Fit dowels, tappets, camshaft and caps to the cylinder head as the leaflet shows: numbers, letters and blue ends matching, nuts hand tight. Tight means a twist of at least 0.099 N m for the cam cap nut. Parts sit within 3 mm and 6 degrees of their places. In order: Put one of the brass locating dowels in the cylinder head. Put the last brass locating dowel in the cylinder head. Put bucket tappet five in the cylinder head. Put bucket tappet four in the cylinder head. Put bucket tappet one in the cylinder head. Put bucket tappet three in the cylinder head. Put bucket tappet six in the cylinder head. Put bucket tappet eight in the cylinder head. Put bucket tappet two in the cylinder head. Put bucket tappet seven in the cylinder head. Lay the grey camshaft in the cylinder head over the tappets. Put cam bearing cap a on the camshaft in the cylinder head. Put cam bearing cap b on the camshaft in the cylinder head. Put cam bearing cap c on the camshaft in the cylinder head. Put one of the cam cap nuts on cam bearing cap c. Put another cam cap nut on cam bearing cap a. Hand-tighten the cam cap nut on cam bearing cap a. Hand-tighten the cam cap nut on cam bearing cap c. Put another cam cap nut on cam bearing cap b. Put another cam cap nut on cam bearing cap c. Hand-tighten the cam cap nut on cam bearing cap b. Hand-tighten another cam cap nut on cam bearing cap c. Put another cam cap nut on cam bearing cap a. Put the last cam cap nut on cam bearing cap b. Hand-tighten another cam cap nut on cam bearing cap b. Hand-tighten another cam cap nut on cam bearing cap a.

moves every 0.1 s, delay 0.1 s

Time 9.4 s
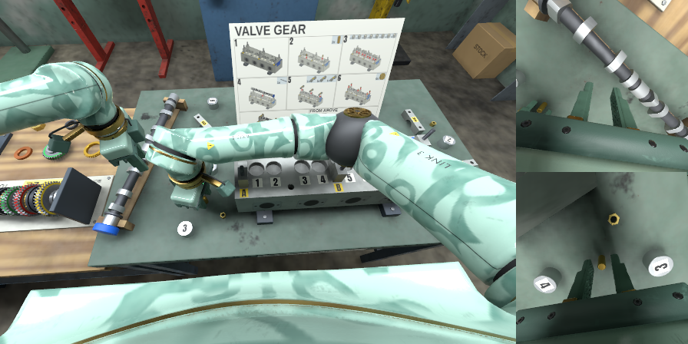C561 R466623302500600500481500402023e538565305 L429608318499600500464500593028e375544272 E497561

hold
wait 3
R500488500 L510499516500505500500
R500475500 L520498533500509499500
R502462501 L525500542500511499500
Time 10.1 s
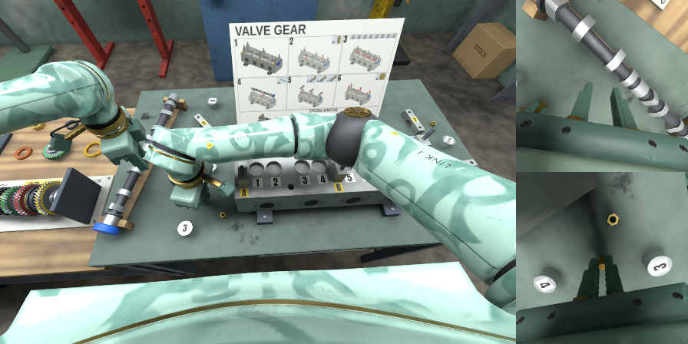C561 R466621302500600500481500402011e539564306 L431608321499600500467500594028e377544275 E497561

R504452502 L526503544501512500500
R508447502 L527507544501512500500
R512448502500499500500 L526510542501511500500
R518450504 L522514536501510500500
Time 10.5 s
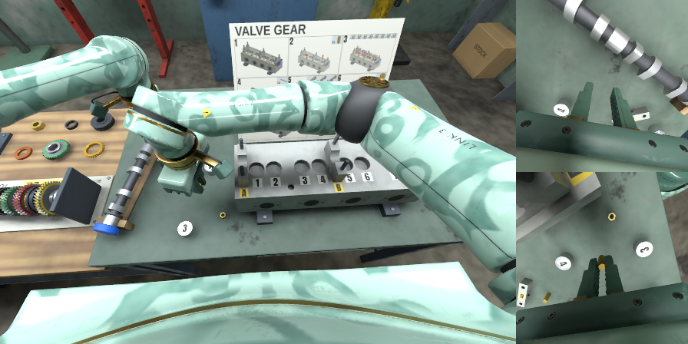C561 R468602302500600500480500402011e540553310 L441610340500600499483501599028e391547289 E497561

R524452506499498499500 L517515528501508500500
R530456507499497499500 L510511515
R535461508500497499500 L504504505
R541467510500497499500
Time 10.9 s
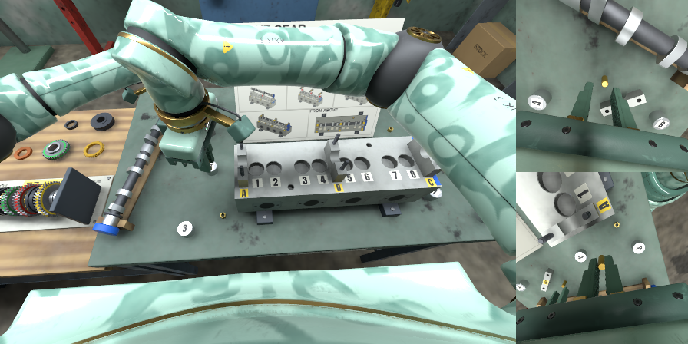C561 R477582305499600500484500401011e548540314 L449616351500600499494501600028e403551296 E497561

R545472511499497499500
R548479512499497500500
R551484512500496499500
R552489513500496499500
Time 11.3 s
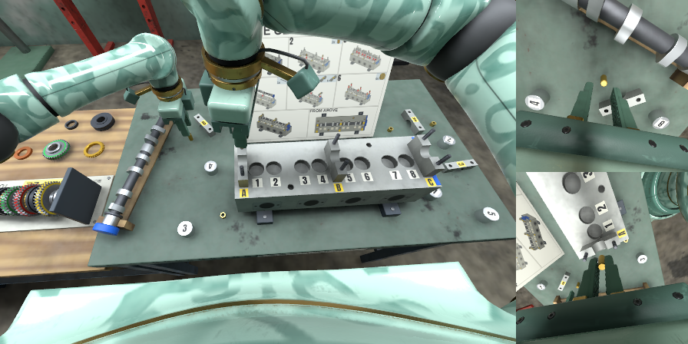C561 R496570309499600500488500401011e567532315 L449616352500600500494500600028e403551296 E497561

R552493513500496499500
R553498512500496499500
R553502512500496499500
R553505513499496499500e547504478
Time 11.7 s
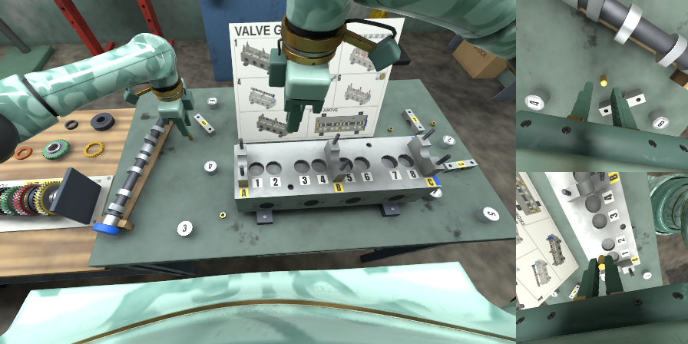C561 R518567315500600500494500400011e589528310 L449616352500600500494500600028e403551296 E497561

R553508513499496499500
R552512513500497499500
R551515512500497500500
R550518511500496500500
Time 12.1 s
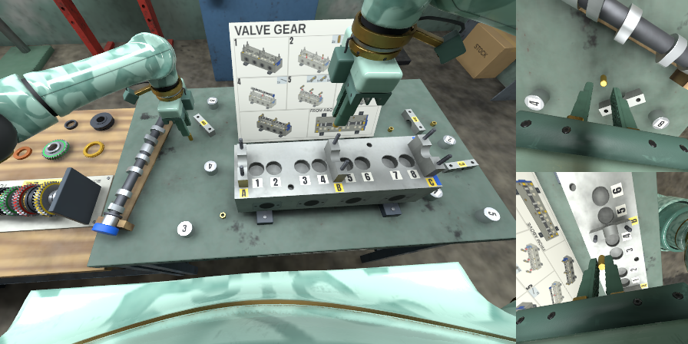C561 R540570320500600500500500400011e608530300 L449615351500600500494500600028e403551296 E497561

R548521511501496499500
R544527511501497499500
R539532509500497499500
R527535506
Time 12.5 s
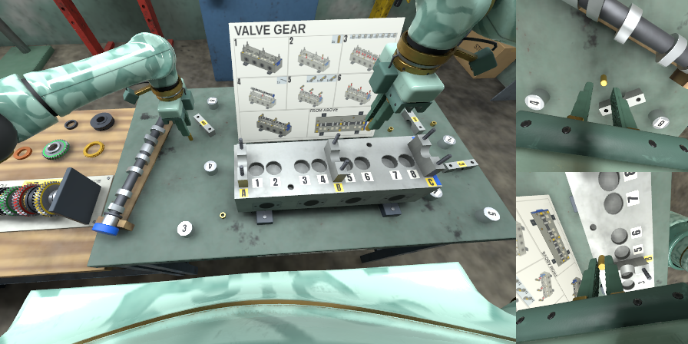C561 R560579326500600500505500400011e621533287 L449615352500600500494500600028e403551296 E497561

R514534503
R504521500
R500507499
hold
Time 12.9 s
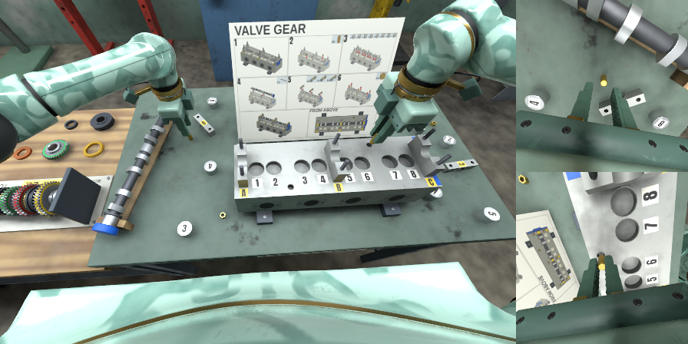C561 R568592327500600500507500400011e624538282 L449615351500600500494500600028e403551296 E497561

hold
R500501501500500501500 L499507501
R500504501 L498514502500501500500
R500506501 L498517501
